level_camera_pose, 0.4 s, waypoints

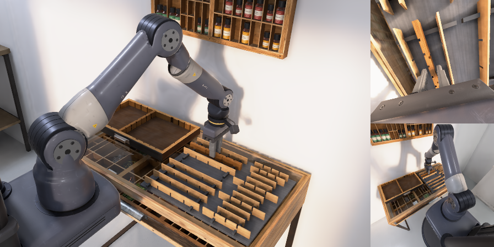R 126 742 1058, 0 100 1, -60 0 -80, 25. Base. Camera 780, 1 51 86, 100 -3 0
R532685514500600501440500420025 B500500500

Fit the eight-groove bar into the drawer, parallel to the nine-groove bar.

R532688514500600500440500420000
